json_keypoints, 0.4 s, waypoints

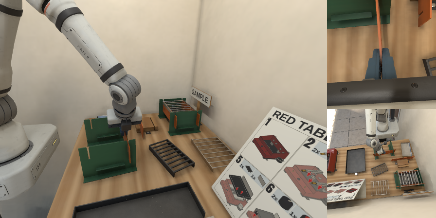R 470 -22 941, -5 47 -88, 99 11 0, 2. Camera 468 -569 1258, 25 89 -37, 97 -26 4
{"arm": {"points": [475.1, -77.7, 1047.1, 458.5, -22.7, 941.1, 480.8, -20.4, 941.2]}}

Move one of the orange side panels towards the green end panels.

{"arm": {"points": [475.2, -77.8, 1043.8, 459.8, -22.7, 937.8, 479.7, -20.6, 937.9]}}
